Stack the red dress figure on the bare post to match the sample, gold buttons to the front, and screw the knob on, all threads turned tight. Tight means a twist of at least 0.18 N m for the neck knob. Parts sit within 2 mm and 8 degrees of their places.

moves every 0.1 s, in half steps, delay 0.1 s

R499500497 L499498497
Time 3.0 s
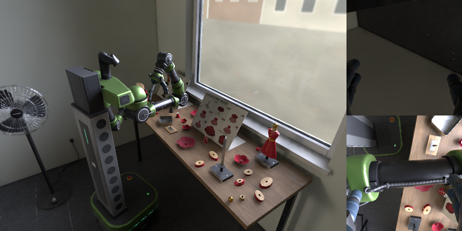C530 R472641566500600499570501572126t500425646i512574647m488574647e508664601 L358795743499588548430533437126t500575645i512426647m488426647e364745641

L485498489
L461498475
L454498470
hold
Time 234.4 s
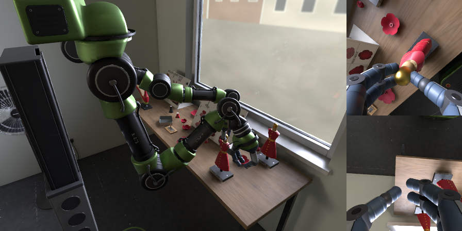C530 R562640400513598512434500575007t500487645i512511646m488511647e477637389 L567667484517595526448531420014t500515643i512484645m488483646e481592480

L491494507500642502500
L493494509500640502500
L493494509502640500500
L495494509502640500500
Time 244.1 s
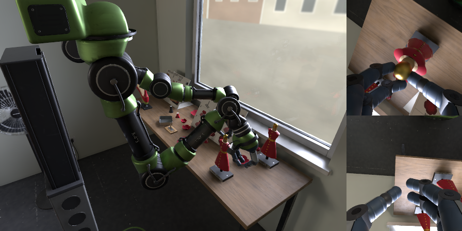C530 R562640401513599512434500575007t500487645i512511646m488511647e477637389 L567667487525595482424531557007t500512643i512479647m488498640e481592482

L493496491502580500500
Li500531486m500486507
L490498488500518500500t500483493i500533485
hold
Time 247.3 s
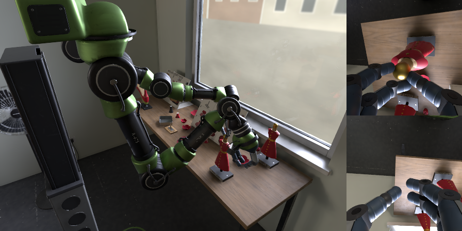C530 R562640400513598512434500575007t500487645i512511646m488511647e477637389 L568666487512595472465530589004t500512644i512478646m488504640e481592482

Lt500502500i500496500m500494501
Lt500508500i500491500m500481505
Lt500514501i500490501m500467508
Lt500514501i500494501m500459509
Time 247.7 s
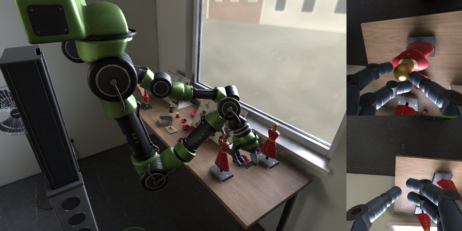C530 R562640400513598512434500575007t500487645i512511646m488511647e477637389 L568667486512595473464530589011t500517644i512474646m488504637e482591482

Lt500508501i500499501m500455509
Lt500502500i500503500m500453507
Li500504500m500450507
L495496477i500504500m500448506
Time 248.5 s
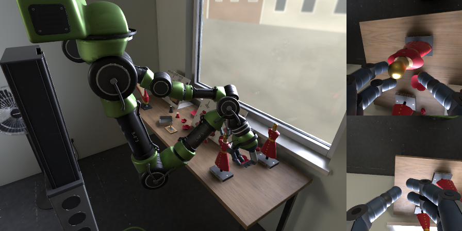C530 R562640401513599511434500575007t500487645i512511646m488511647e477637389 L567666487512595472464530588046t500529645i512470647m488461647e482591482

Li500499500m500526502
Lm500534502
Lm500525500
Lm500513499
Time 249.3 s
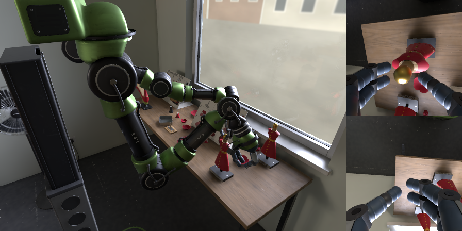C530 R562640400513598512434500575007t500487645i512511646m488511647e477637389 L567667486511595472464530588040t500529645i512472646m488472647e482591481

hold
L494496501
hold
hold
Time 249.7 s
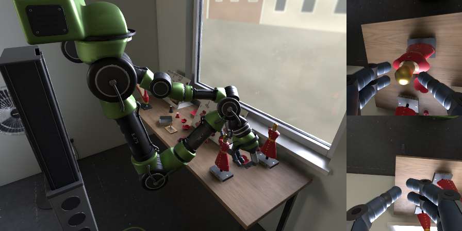C530 R562640400513598512434500575007t500487645i512511646m488511647e477637389 L567667485511595472464530589040t500529645i512472646m488472647e482591481

hold
L494500499t500496500i500504500m500504500
L496502499t500491500i500509500m500509500
Lt500489500i500512500m500512500
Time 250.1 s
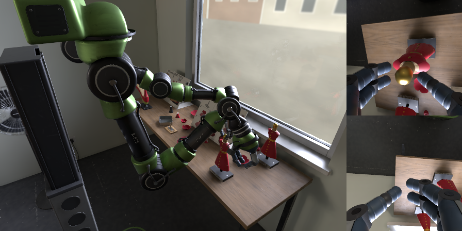C530 R562640400513598512434500575007t500487645i512511646m488511647e477637389 L567667485511595472464530589037t500527645i512474646m488473647e481591481

Lt500488500i500512500m500512500
Lt500494500i500505500m500505500
Lt500493497i500505498m500506498
Lt500483491i500513494m500514493
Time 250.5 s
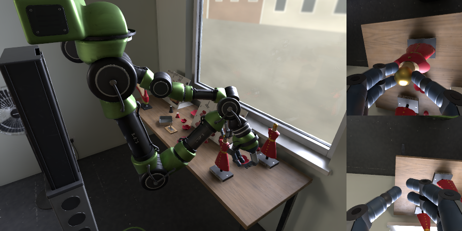C530 R562640400513598512434500575007t500487645i512511646m488511647e477637389 L567667485511595472464530588018t500518646i512483647m488483647e482591481

Lt500473485i500521490m500522489
Lt500475486m500521490
L496492499500502498500t500475487m500522490
L496492499500516498500
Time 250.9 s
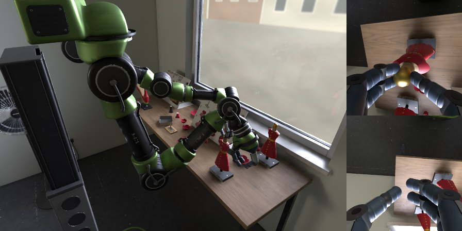C530 R562640400513598512434500575007t500487645i512511646m488511647e477637389 L567668485511596472464530588014t500515643i512485645m488484646e482591481

L496492499500532500500
L496492501498542500500
L496492501498544500500
L494492501500532498500
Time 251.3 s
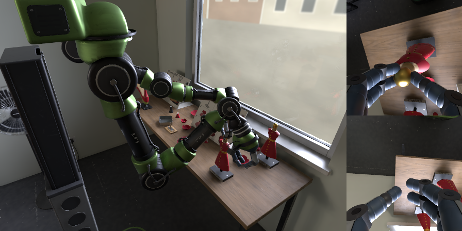C530 R562640400513598512434500575007t500487645i512511646m488511647e477637389 L567668485506595471480530593014t500515643i512485645m488484646e482591481

L494492499500518498500
hold
hold
hold
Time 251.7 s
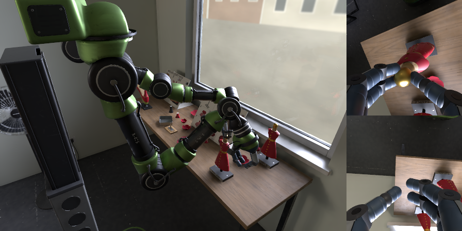C530 R562640400513598512434500575007t500487645i512511646m488511647e477637389 L567668485503596471490530595014t500515643i512486645m488484646e481592481

L494492499500516500500
L496492499500532500500
L496492499498544500500
L496492499498546500500
L496492499498548500500
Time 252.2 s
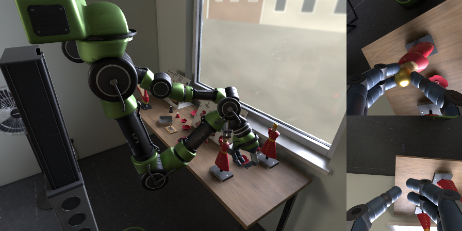C530 R562640400513598512434500575007t500487645i512511646m488511647e477637389 L567668485499596471503529595014t500515644i512486645m488484646e482591481

L496492499500546498500
L496492499500532498500
hold
L494492499498506500500
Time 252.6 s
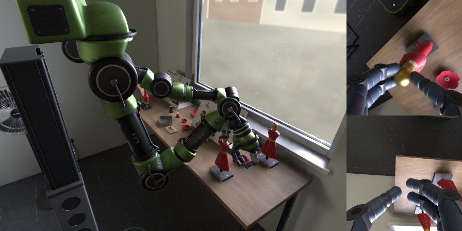C530 R562640400513598512434500575007t500487645i512511646m488511647e477637389 L567668485491596472527530592014t500515643i512486645m488484646e482591481

hold
hold
hold
L494492499500516500500
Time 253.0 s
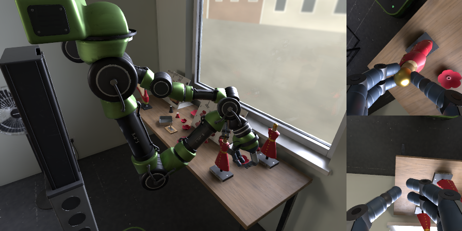C530 R562640400513598512434500575007t500487645i512511646m488511647e477637389 L567668485491595472529530591014t500515643i512486645m488484646e482591481

L496492499500532500500
L496492499500544500500
L496492499498546500500
L496492499498548498500t500476489m500523490
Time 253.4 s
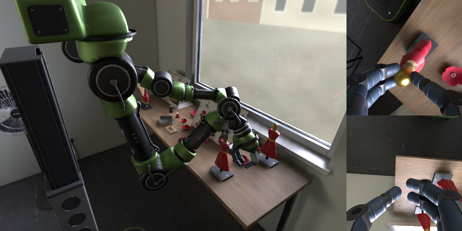C530 R562640400513598512434500575007t500487645i512511646m488511647e477637389 L567668485485595474544530584014t500515643i512486645m488484646e482590481

L496492499498548498500
L496492497500548498500
L498492498500548500500
L498492498498548500500
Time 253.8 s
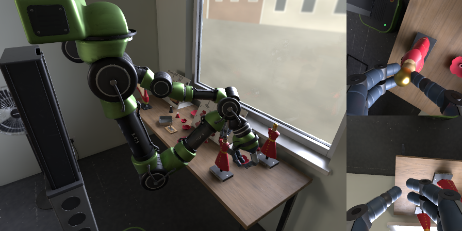C530 R562640400513598512434500575007t500487645i512511646m488511647e477637389 L568668485479596479566529569014t500516644i512486645m488484646e482590481

L498492498498548500500
L496492497498548500500
L496492497500544500500
L496492499500532500500
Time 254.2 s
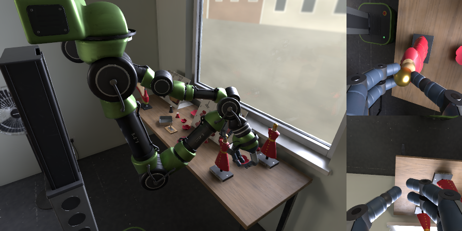C530 R562640400513598512434500575007t500487645i512511646m488511647e477637389 L568668485474595485583530548014t500516644i512486645m488484646e483589481

L496492499
hold
hold
hold
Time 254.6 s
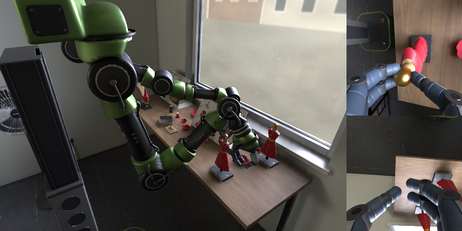C530 R562640400513598512434500575007t500487645i512511646m488511647e477637389 L568668485473595488587530539014t500515644i512485646m488484646e483588481

Lt500487495i500510496m500512495
Lt500501500i500501500m500501500
Lt500502500i500499500m500499500
Lt500503500i500498500m500498500
Lt500503499i500497499m500497499
Lt500506500i500494499m500494499
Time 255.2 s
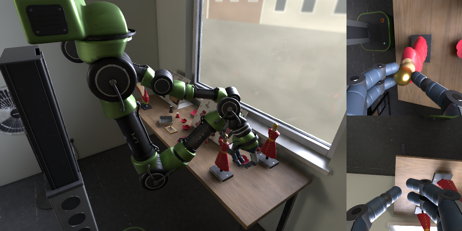C530 R562640400513598512434500575007t500487645i512511646m488511647e477637389 L568667485473595488587530539019t500518644i512482647m488481647e483588481

Lt500506501i500493500m500493500
Li500493500m500496500
Lt500503501i500497500
hold
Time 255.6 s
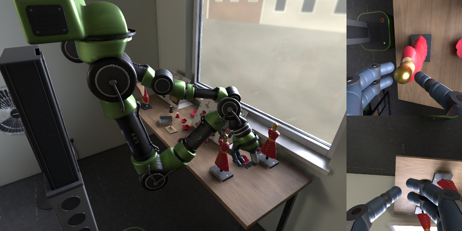C530 R562640400513598512434500575007t500487645i512511646m488511647e477637389 L568667485473595488587530539032t500524645i512475646m488475646e484587481

L492498501500482500500i500501500
L492496501500448500500
L490496501500412500500
L490496503500384500500
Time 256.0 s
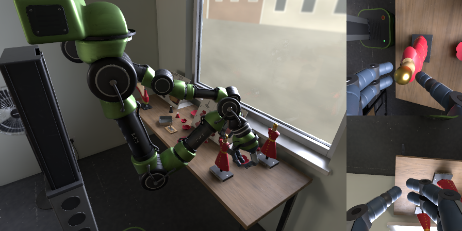C530 R562640400513598512434500575007t500487645i512511646m488511647e477637389 L568667485474595485583530547033t500526645i512475646m488475646e484587481

L487496504500368500500
L487496504500362500500
L487496504502358500500
L488496502502358500500
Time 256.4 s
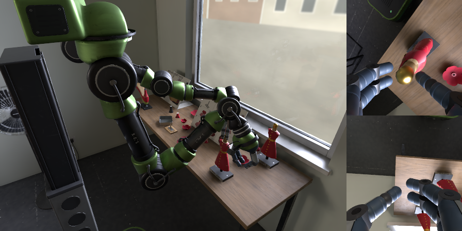C530 R562640400513598512434500575007t500487645i512511646m488511647e477637389 L567667485490595471531531590033t500526645i512475646m488475646e482590481

L488496500502358500500
L486496498502360500500
L486498496500360500500
L488498496500360500500
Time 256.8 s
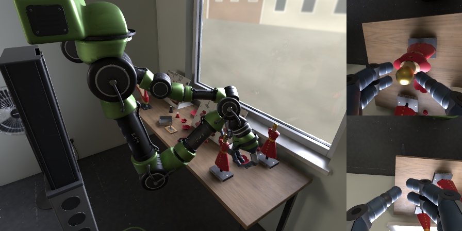C530 R562640400513598512434500575007t500487645i512511646m488511647e477637389 L567667485515595474454530583033t500526645i512475646m488475646e481592481

L490498497500360500500
L493496495500358502500
L493496495500358502500
L495496493500358502500
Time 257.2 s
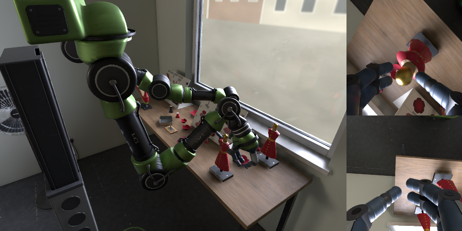C530 R562640400513598512434500575007t500487645i512511646m488511647e477637389 L567667484530595493408531523033t500526645i512475646m488475646e480593481

L495498495500360500500
L497498495498360500500
L497498495498358500500
L501498496498358500500
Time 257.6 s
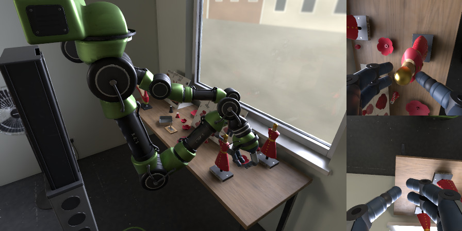C530 R562640400513598512434500575007t500487645i512511646m488511647e477637389 L567667484525595518421531447033t500526645i512475646m488475646e481592480

L500498498500364500500t500498500m500501500
L500496498500376500500t500491498i500506499m500506499
L500496498498404498500t500493500i500506500m500507500
L496498499498444498500t500489501i500511501m500511501
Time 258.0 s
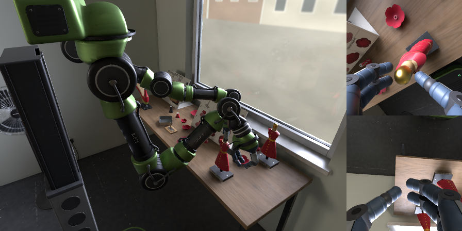C530 R562640400513598512434500575007t500487645i512511646m488511647e477637389 L567667483505595530483531406030t500523645i512476646m488476646e483590480

Lt500492501i500510501m500510501
L494498501t500496500i500498500m500498500
Lt500494497i500505498m500506497
Lt500484492i500513495m500514494
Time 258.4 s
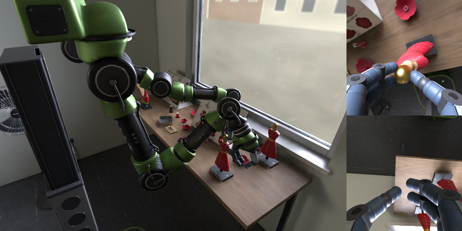C530 R562640400513598512434500575007t500487645i512511646m488511647e477637389 L567666483498595530507530405018t500516646i512482648m488481648e482590480

Lt500476486i500521491m500523490
L494498501500500500500t500476487i500522491m500523490
Lt500476487m500523490
Li500522491
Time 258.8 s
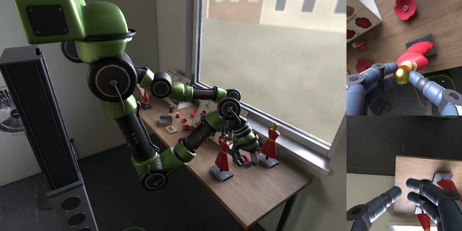C530 R562640400513598512434500575007t500487645i512511646m488511647e477637389 L567667483498595530506530405014t500514644i512482646m488482647e482591480

Lt500477488
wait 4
L493496503
hold
hold
hold
L493496503500524500500
L493496503500548500500
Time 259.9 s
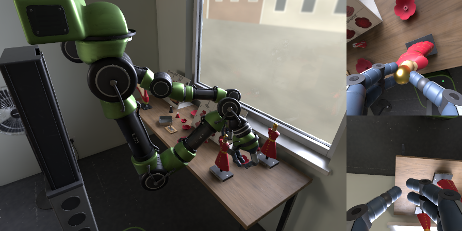C530 R562640400513598512434500575007t500487645i512511646m488511647e477637389 L567667483498595530506530405014t500514644i512483646m488483646e482591481

L492496503500568500500
L492496503500574500500
L492496503500578500500
L493496503500578500500i500523490m500519492
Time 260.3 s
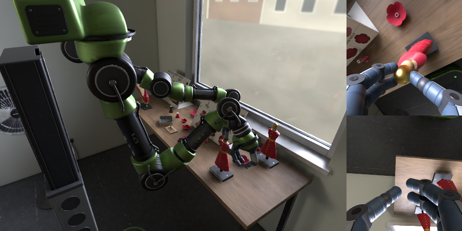C530 R562640400513598512434500575007t500487645i512511646m488511647e477637389 L567667483507595529476530408014t500514644i512482646m488485646e482591481

L495496503500578498500
L498494500500578498500i500525489m500514495
L498494498500578500500t500476488m500511496
L498494498500578500500
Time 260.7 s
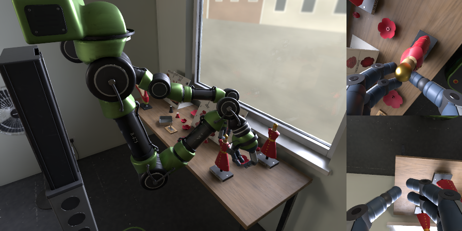C530 R562640401513598512434500575007t500487645i512511646m488511647e477637389 L566667485519595523439530426011t500514644i512481647m488491644e481592481

L500496498500580500500i500527488m500507497
L501496496500580498500
L501494494500580498500i500529486m500501499
L499494492500578498500m500498501
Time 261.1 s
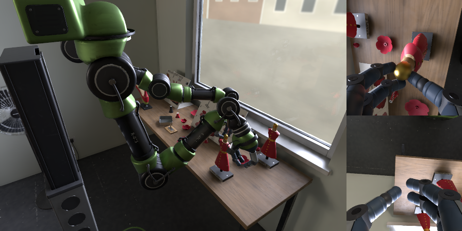C530 R562640401513598512434500575007t500487645i512511646m488511647e477637389 L565667486527596513413530460007t500513644i512480647m488496642e481593481

L501494492500580500500i500530485m500497502
L499492492500576500500
L499492490500556500500i500533484m500494503
hold
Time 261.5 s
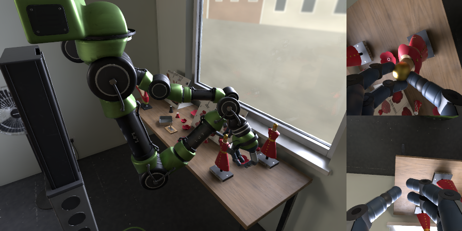C530 R562640401513598512434500575007t500487645i512511646m488511647e477637389 L566667486530596500404530501006t500511643i512478648m488499641e480593481

Li500534483m500492504
hold
Lm500490505
hold
Lt500489495i500519493m500495502
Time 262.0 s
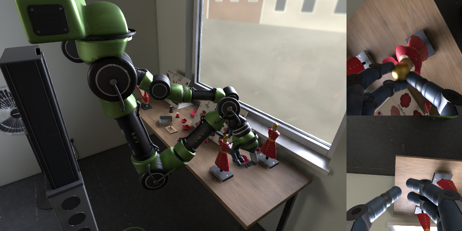C530 R562640401513598512434500575007t500487645i512511646m488511647e477637389 L566667486529596497405529512006t500511643i512477648m488499641e480593481

Lt500501500i500501500m500500499
Lt500502500i500499500m500498500
Lt500502500i500498500m500496501
Lt500503500i500497500m500494502
Lt500508501i500493499m500482504
Lt500520501i500487498m500467505
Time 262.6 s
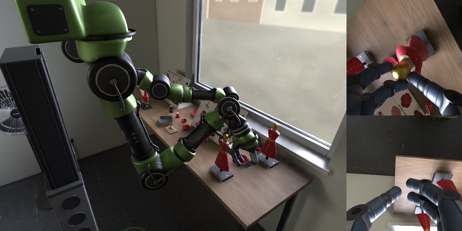C530 R562640401513598512434500575007t500487645i512511646m488511647e477637389 L566667486529596497405530513010t500515643i512474648m488500640e480593481

Lt500517502i500492499m500460506
Li500497499m500457505
Lm500479502
Li500502500m500500501
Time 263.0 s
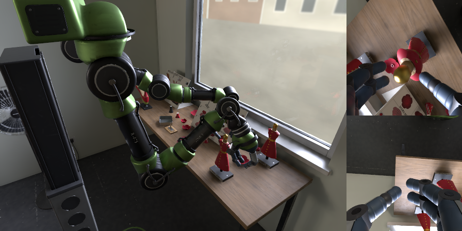C530 R562640400513598512434500575007t500487645i512511646m488511647e477637389 L566666484530595496406530513050t500532645i512465647m488465646e480593481

Lt500501500m500509501
hold
Lm500505500
L494490499t500503500i500497500m500499500
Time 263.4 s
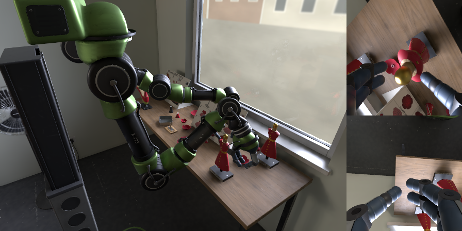C530 R562640400513598512434500575007t500487645i512511646m488511647e477637389 L566667484530595496405530513051t500534646i512467647m488464647e480593481

L494476499
L494466499501502492500t500505500i500495500m500496500
L490462501501506478500
L484466502503510468500
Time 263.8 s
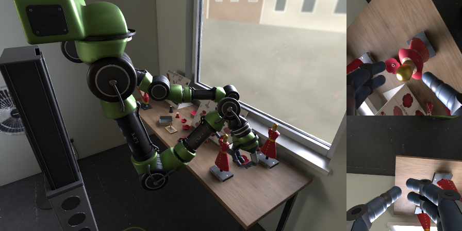C530 R562640400513598512434500575007t500487645i512511646m488511647e477637389 L566664484530595496406531514056t500537646i512464647m488464647e479595481

L480466501504512460500i500499500
L472462500504514458500
L448454498509524455500
L420448496514532458500
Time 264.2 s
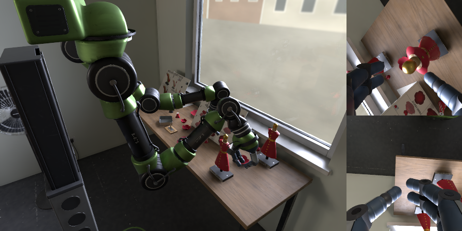C530 R562640400513598512434500575007t500487645i512511646m488511647e477637389 L564658484549587495415549520060t500539646i512462647m488462647e466612480

L388452494520536462500
L370462493522536471500
L361476494523534479500
L374486494520530487500
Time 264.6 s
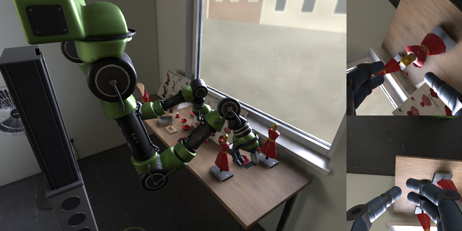C530 R562640400513598512434500575007t500487645i512511646m488511647e477637389 L549650484566575491434564540060t500539646i512462647m488462647e443629479

L416494496513520492500
L458498498
hold
hold
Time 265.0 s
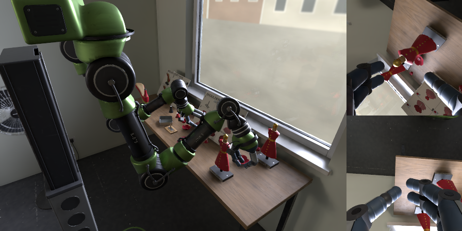C530 R562640400513598512434500575007t500487645i512511646m488511647e477637389 L533648483570571488444564554060t500539646i512462647m488462647e426635478

hold
hold
hold
hold
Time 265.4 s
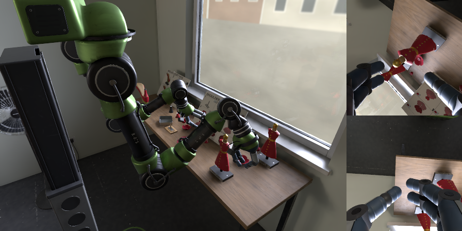C530 R562640400513598512434500575007t500487645i512511646m488511647e477637389 L533648483569571488444563554060t500539646i512462647m488462647e426635478

L498500500
hold
hold
hold
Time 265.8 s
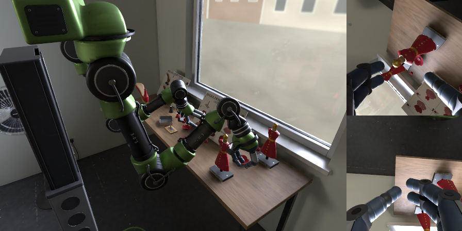C530 R562640400513598512434500575007t500487645i512511646m488511647e477637389 L533648483569571488444563554060t500539646i512462647m488462647e426635478

hold
hold
hold
hold
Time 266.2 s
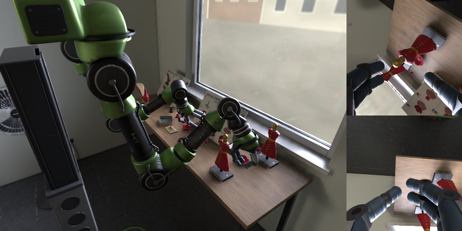C530 R562640400513598512434500575007t500487645i512511646m488511647e477637389 L533648483569571488444563554060t500539646i512462647m488462647e426635478

L498500500
hold
hold
hold
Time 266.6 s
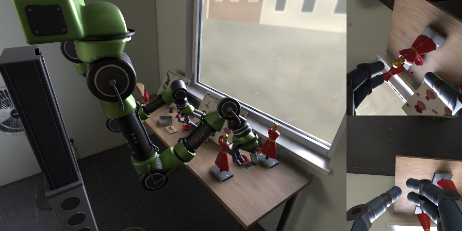C530 R562640400513598512434500575007t500487645i512511646m488511647e477637389 L533648483569571488444563554060t500539646i512462647m488462647e426635478

done
